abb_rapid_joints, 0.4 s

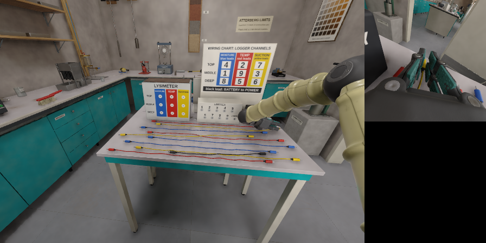R joints 125 16 15 80 77 78 127, 937 -491 893, 22 -92 -33, -97 -24 1, 12. Torso joints 442. Base. Camera 143 8 1318, 88 9 -47, 10 -99 0
MoveAbsJ [125.5,16.3,14.7,79.6,77.4,78.2,127.2], vmax, fine, tool0;
g_MoveTo 11.7;
Set_torso [441.7];
Set_base [0.0,0.0,0.0];

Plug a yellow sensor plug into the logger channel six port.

MoveAbsJ [138.4,17.7,15.2,98.8,70.9,75.1,130.3], vmax, fine, tool0;
g_MoveTo 0.3;
Set_base [0.1,0.0,0.0];
